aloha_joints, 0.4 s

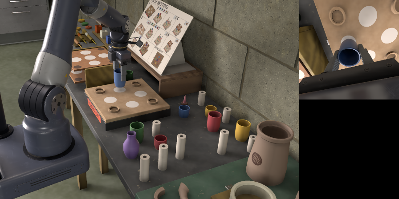R joints -31 35 86 0 59 31, 450 236 117, -1 0 -100, 0 -100 0, 49. Torso joints 431. Base. Camera -187 -949 760, 48 72 -49, 84 -54 3
[-0.543, 0.615, 1.505, 0.000, 1.028, 0.543, 0.44, 0.431, 0.000, 0.000, 0.000]

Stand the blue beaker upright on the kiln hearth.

[-0.544, 0.650, 1.519, 0.000, 0.979, 0.544, 0.39, 0.431, 0.000, 0.000, 0.000]
